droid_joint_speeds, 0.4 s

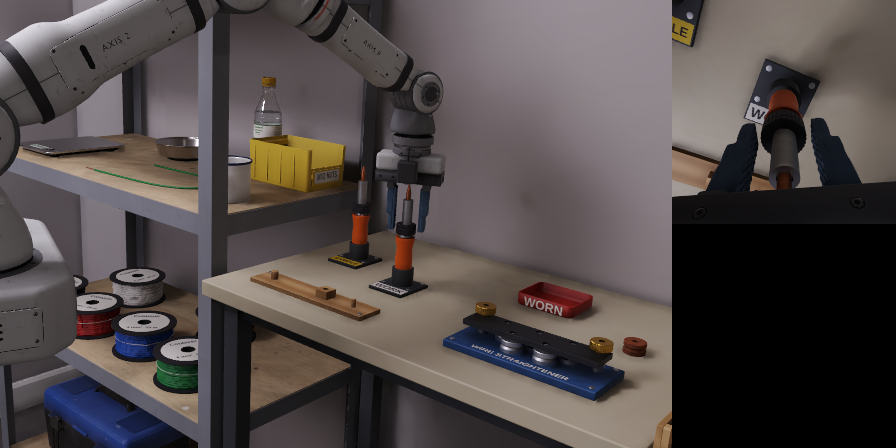R joints -6 55 66 0 59 138, 742 74 116, 0 0 -100, 75 -66 0, 41. Torso joints 581. Base. Camera 30 -1004 449, 45 85 -26, 89 -46 5

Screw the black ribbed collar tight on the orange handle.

[0.00, -0.01, 0.01, 0.00, -0.01, -2.22, 0.63, 0.000, 0.000, 0.000, 0.000]
